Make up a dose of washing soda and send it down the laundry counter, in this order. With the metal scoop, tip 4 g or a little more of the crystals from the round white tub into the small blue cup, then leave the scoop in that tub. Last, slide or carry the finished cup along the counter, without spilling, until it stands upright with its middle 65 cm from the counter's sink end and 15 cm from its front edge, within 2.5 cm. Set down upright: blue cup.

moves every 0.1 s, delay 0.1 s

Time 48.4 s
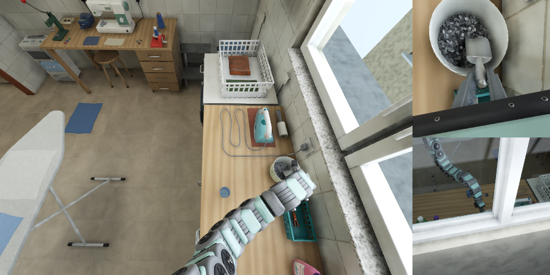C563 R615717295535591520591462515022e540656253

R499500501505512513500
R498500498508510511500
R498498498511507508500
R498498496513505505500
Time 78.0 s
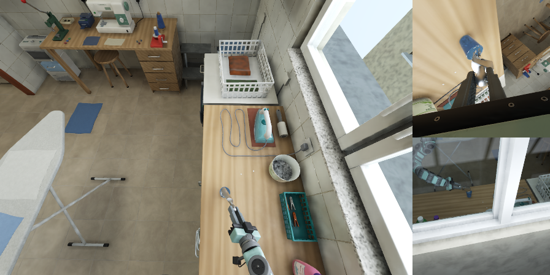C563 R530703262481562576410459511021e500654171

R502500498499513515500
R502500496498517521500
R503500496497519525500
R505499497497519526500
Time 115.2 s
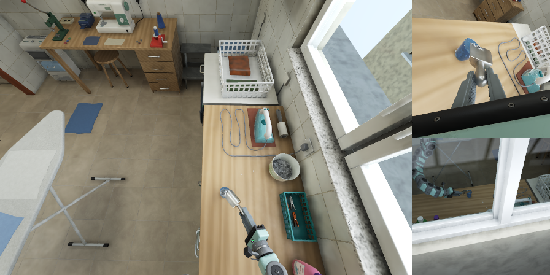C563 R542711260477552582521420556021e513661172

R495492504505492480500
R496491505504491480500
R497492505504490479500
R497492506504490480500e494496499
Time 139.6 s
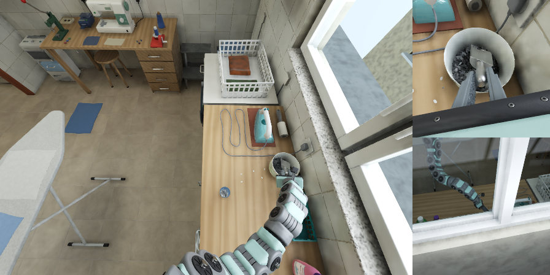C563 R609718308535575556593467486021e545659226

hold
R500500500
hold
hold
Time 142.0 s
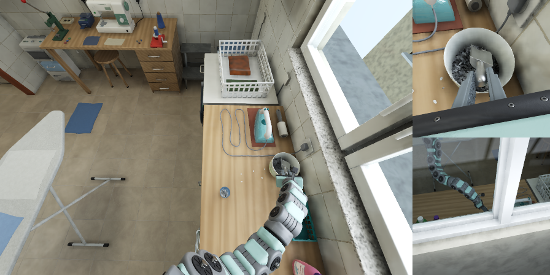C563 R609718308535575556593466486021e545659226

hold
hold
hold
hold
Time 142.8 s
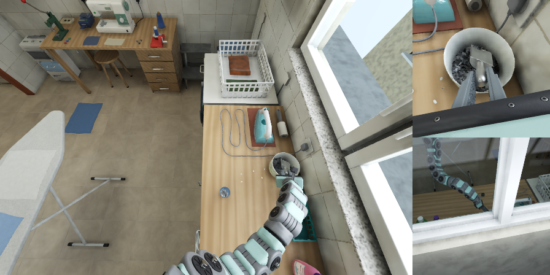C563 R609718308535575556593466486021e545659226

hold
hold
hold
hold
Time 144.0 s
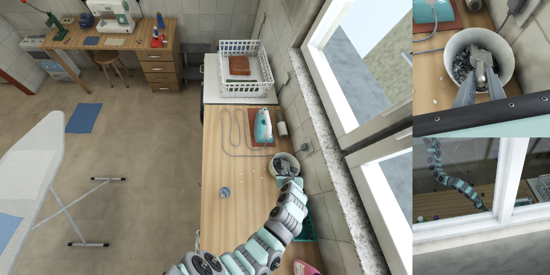C563 R609718308535575556593466486021e545659226

hold
hold
hold
hold
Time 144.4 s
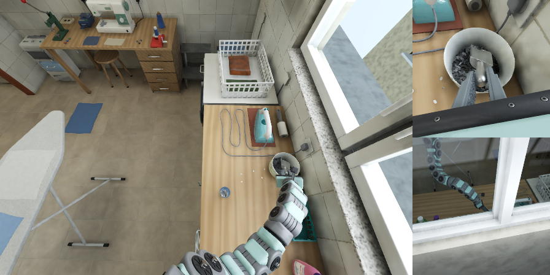C563 R609718308535575556593466486021e545659226

hold
hold
hold
hold
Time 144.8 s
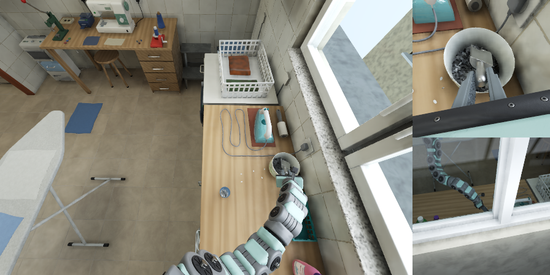C563 R609718308535575556593466486021e545659226

hold
hold
hold
hold
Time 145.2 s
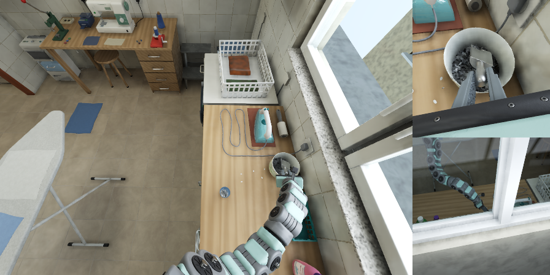C563 R609718308535575556593466486021e545659226

hold
hold
hold
hold
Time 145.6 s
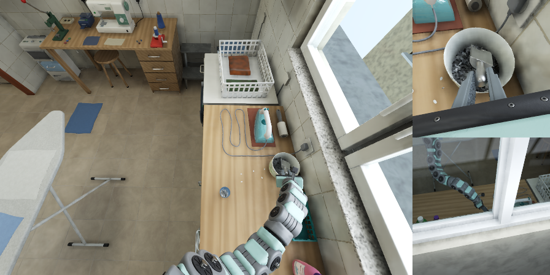C563 R609718308535575556593466486021e545659226

hold
hold
hold
hold
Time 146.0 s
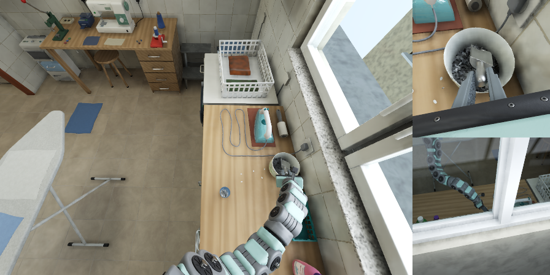C563 R609718308535575556593466486021e545659226

hold
hold
hold
hold
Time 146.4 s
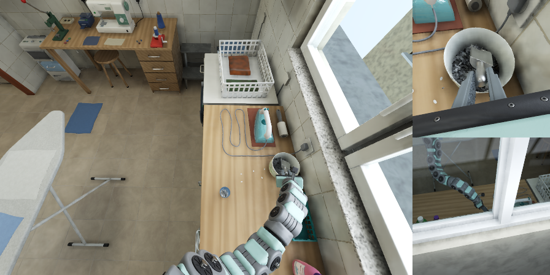C563 R609718308535575556593466486021e545659226

hold
hold
hold
hold
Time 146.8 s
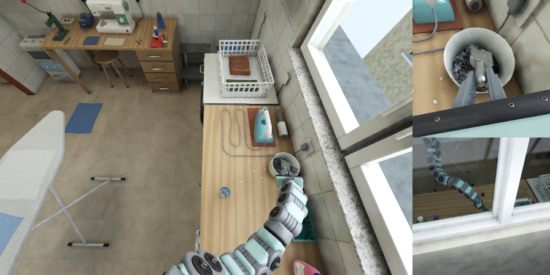C563 R609718308535575556593466486021e545659226

hold
hold
hold
R500500500499500500539
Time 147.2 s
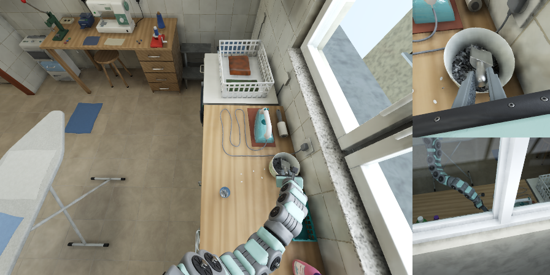C563 R609718308535575556593466486021e545659226

hold
hold
hold
hold
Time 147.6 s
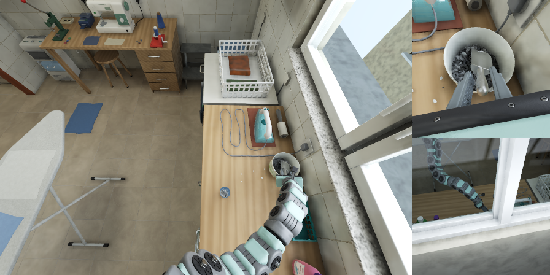C563 R609718308535575555593466486036e545659226

hold
hold
hold
hold
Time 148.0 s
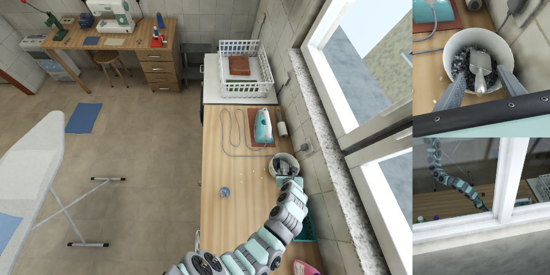C563 R609718308535575556593466486060e545658226

hold
R500500500
R499497499
R499492498
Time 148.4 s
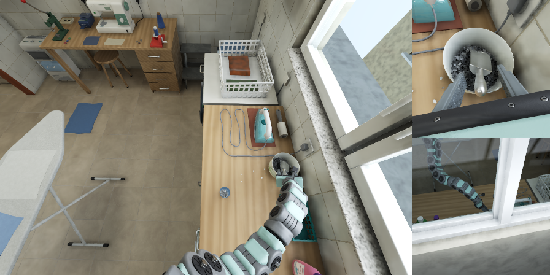C563 R609718308535575556593466486060e545658226

R498483497
R498477497500499500500
R495479498498495501500
R493485499496489503500
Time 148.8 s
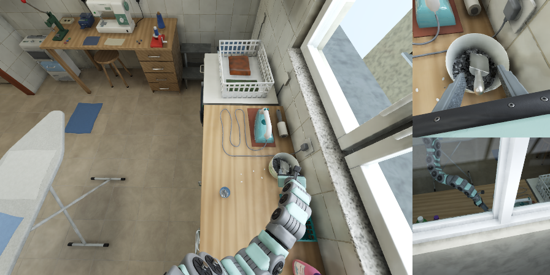C563 R608711307536575556593466487060e546656224

R490492504493481503500
R487499505490475503500
R484502506488472503500
R485502505487472503500
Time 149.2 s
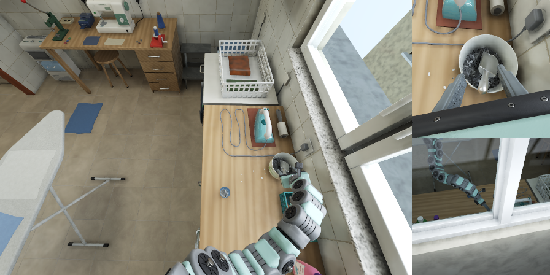C563 R604708308517582554594469518060e552651227

R485503505487471502500
R486503505487471500500
R487503503486472499500
R488503503486473498500
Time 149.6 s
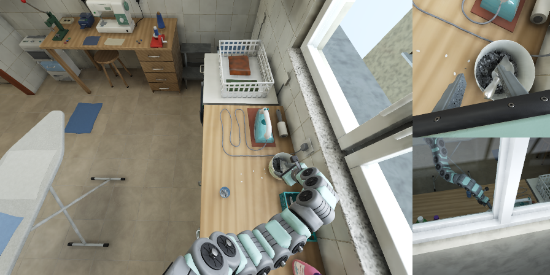C563 R598709310496591541578477558060e560643240

R488504503487473497500
R488507503487473496500
R490509503487473494500
R490511504488473493500
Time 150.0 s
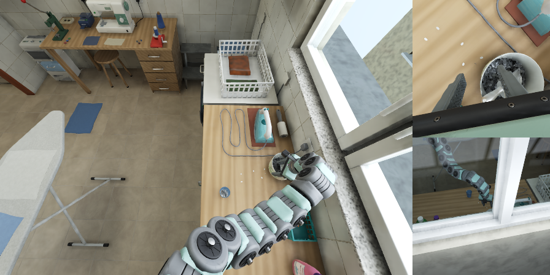C563 R593711311489597521548487587060e561636257

R490513503489474492500
R492513503490476492500
R494510503492480492500
R495507503495485494500
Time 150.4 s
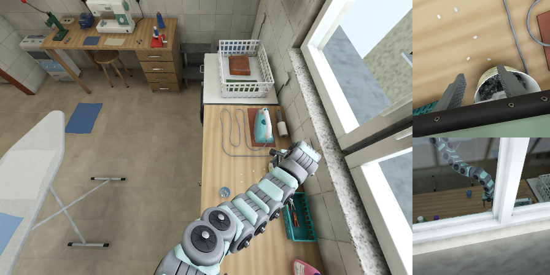C563 R590717313495600503513497599060e555635271

R497505501497492496500
hold
hold
hold
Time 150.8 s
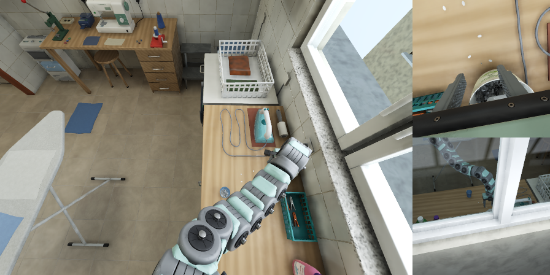C563 R589718313500600499503501600060e551636275

hold
hold
hold
hold
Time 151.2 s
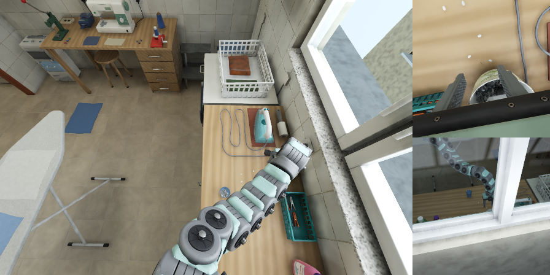C563 R589718313500600499503501600060e551636274

hold
hold
hold
R500501500
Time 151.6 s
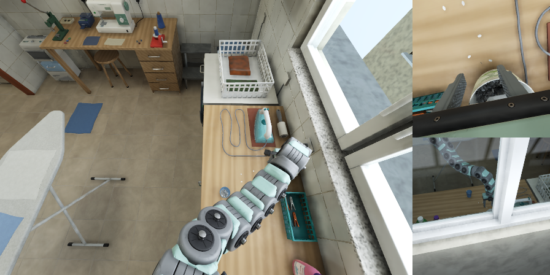C563 R589718313500600500503500600060e551636274

R500506500e500505501
R500514500e500513501
R500522500e500520501
R501525500e500521502
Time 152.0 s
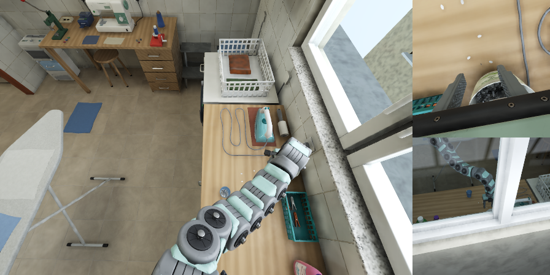C562 R592717316500600499502501600060e554633278

R500523501e499519502
R500519500e500519500
R500516500e500519499
R500519500e500520500
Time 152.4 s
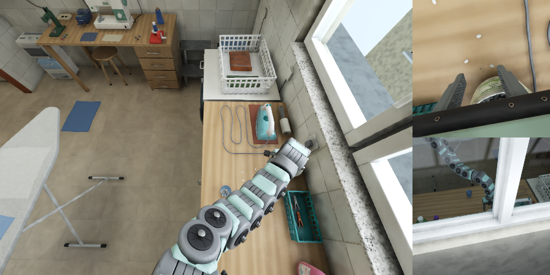C562 R586723316500600499504501600060e548640279

R499521500e500522500
R500518500e501522499
R500510500e501515498
hold
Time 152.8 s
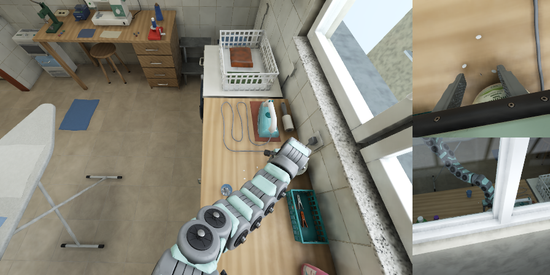C563 R590721313500600499503501600060e553637275

hold
hold
hold
hold
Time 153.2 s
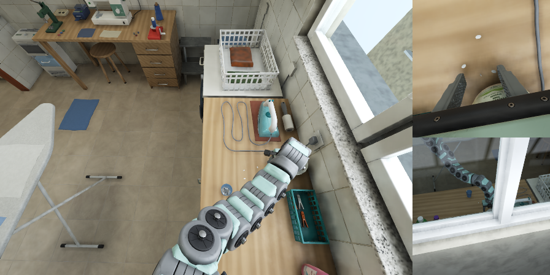C563 R590720313500600499503501600060e553638275

R500500500500500500510
R500502500
R501504501500499500500
R501505501
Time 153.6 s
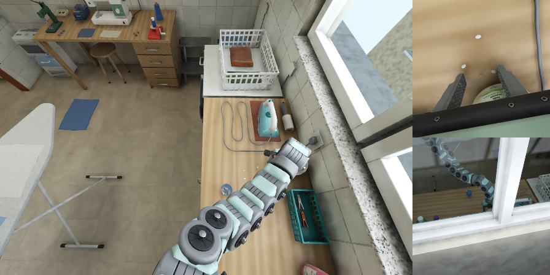C563 R590721313500600499502501600060e553638275

R501504501
R500504499
R500503499
R500503499
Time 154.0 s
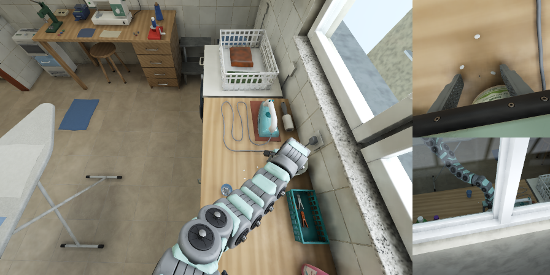C563 R591722314500600500502500600070e553638276

R500502500
hold
R500501500501500500500
R500502500
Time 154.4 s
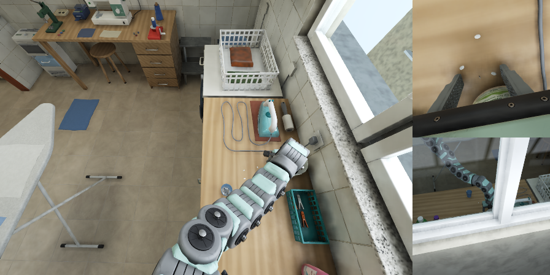C563 R591723314500600500502500600070e552638276

hold
R500501501
hold
R500502500
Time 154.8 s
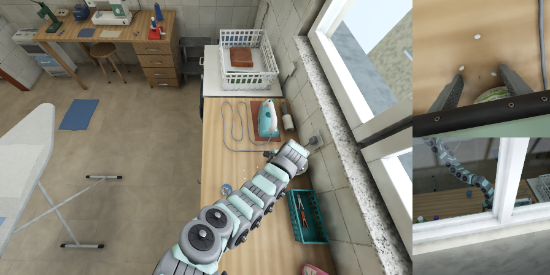C563 R591724314500600500502500600070e552639275

hold
R500500500
hold
hold
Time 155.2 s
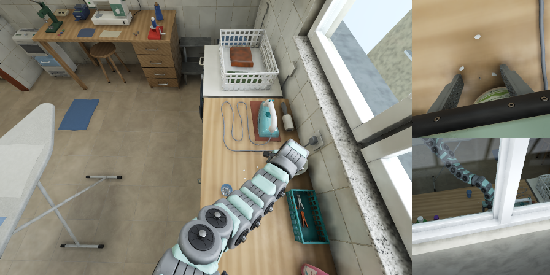C563 R591724314500600500502500600070e552639276

hold
hold
hold
hold
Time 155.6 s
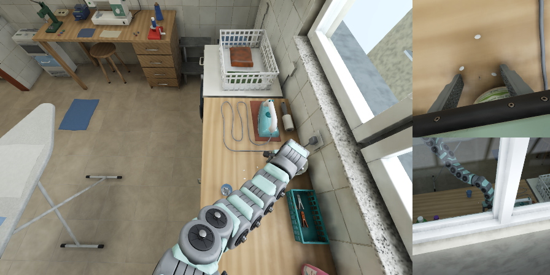C563 R591724314500600500502500600070e552639275

R500499500
hold
hold
hold
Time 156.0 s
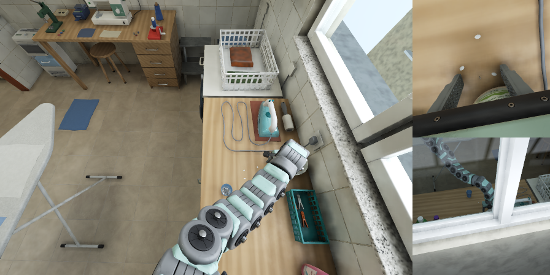C563 R591724314500600500502500600070e552639275

hold
hold
hold
hold
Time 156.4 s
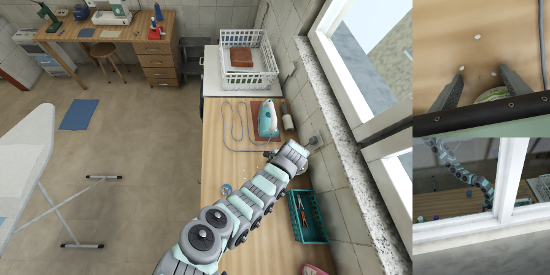C563 R591724314500600500502500600070e552639275

hold
hold
hold
hold
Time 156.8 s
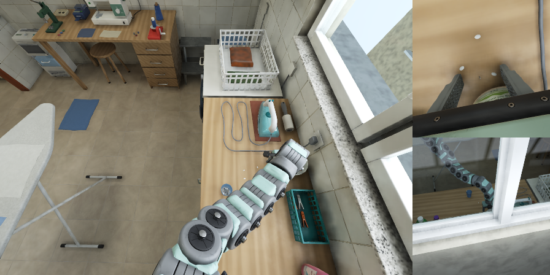C563 R591724314500600500502500600070e552639275

hold
hold
hold
hold
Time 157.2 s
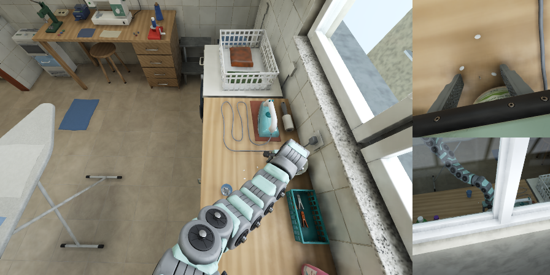C563 R591724314500600500502500600070e552639275

hold
hold
hold
hold
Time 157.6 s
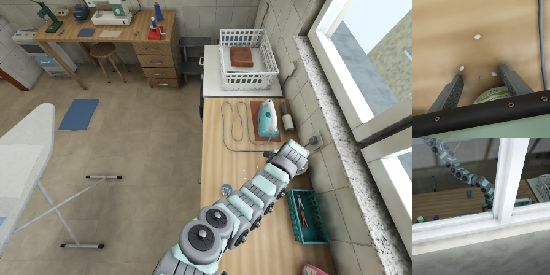C563 R591724314500600500502500600070e552639275

hold
hold
hold
hold
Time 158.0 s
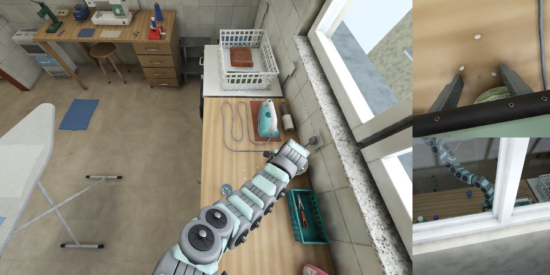C563 R591724314500600500502500600070e552639275

hold
hold
hold
hold
